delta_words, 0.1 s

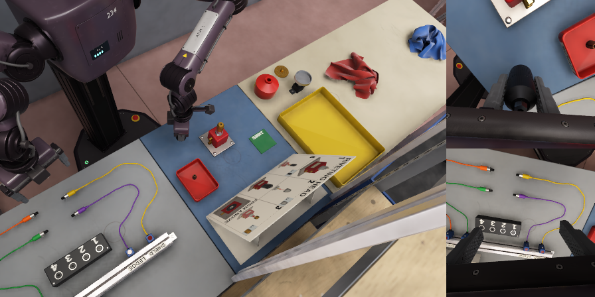R -329 761 256, 0 100 0, 60 0 80, 110. L -16 964 515, 0 100 0, 3 0 -100, 37. Base. Camera 1061, 12 90 43, 99 -13 0

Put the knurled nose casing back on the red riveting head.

R right 0 tipaway 0 L right 5 up 53 ccw 26 close 37 B500500500
